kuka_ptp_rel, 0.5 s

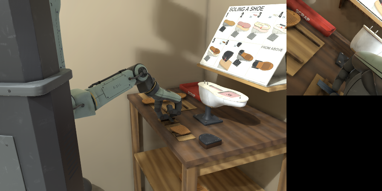R joints 31 -8 107 -23 -62 34, 443 -289 801, 5 -10 -99, 48 -87 11, 0, tips 23 41 129, 25 68 131, 8 53 80, -14 50 71. Torso joints 693. Camera -494 -342 1236, 93 16 -33, 16 -99 -3

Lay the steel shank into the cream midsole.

PTP_REL {A1 8.06, A2 3.91, A3 10.47, A4 7.21, A5 -11.08, A6 -12.93}
SET_thumb({thumb_x -0.5, thumb_y 1.7, thumb_z -0.8})
SET_index({index_x 0.4, index_y -1.4, index_z -1.6})
SET_middle({middle_x 0.0, middle_y 0.9, middle_z -4.0})
SET_ring({ring_x -0.1, ring_y 2.6, ring_z -4.1})
